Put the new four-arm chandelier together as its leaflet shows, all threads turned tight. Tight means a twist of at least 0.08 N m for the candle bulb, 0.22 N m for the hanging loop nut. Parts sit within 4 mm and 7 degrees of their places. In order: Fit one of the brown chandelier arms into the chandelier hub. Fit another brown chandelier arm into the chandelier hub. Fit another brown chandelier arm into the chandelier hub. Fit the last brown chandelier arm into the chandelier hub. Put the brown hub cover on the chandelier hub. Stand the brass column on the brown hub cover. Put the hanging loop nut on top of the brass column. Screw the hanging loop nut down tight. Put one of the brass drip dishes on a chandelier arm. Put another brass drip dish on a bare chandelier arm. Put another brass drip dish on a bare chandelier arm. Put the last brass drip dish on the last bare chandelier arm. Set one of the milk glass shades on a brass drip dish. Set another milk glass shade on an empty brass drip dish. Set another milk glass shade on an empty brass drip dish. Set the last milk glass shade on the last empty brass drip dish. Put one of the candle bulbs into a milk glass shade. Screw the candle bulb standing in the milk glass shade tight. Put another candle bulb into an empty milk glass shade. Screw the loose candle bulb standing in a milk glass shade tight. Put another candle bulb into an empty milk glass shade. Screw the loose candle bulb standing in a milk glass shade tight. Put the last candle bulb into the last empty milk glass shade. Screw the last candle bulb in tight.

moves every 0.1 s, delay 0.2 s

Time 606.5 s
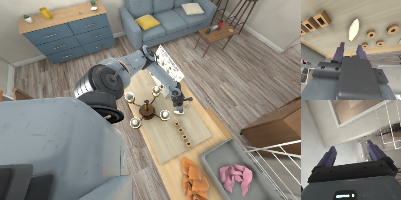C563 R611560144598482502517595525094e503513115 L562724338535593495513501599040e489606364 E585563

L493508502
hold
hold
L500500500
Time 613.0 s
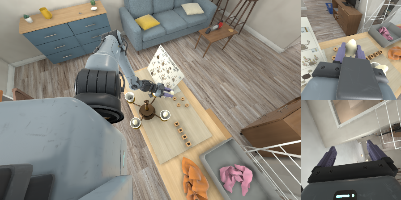C563 R611560144598482502517595525094e503512115 L539686355593533487487499401033e453592375 E585563

hold
hold
B498500504
B492499515
B483497531
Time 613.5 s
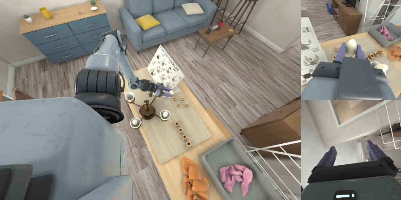C563 R611560144598482502517595525094e503512115 L539686356594533487487499401033e453592375 E585563

B474494546
B468493557
B464492565
B463492568
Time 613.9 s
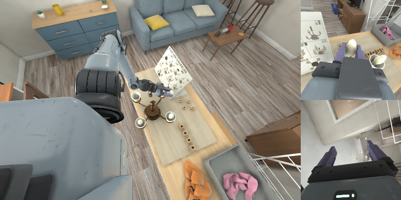C564 R617557147598482505516595526094e510509115 L538682356594533490490500401033e451589373 E585563

B463492566
B467492560
B473494550
B480496537
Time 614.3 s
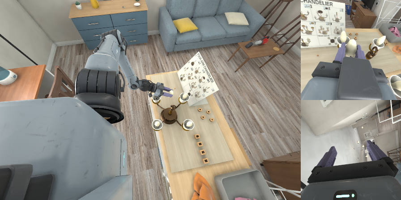C564 R615562144598482505516595526094e509515111 L536688353594533490490500401033e449594369 E585563

B488498522
hold
hold
hold
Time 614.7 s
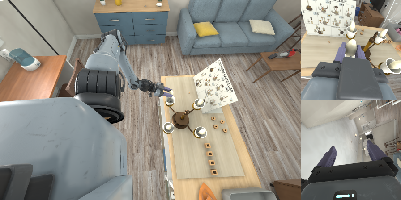C563 R619561147598482504516595526094e512513116 L541686357594533489489500401033e456592374 E585563

hold
hold
hold
L505513498500501500500
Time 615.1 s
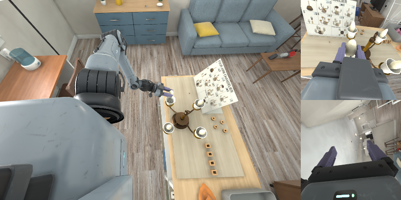C563 R619561146598482504516595526094e512513115 L543686356594533489488500401033e457592374 E585563

L510526496500502500500
L509529495
L503525498
L500515500
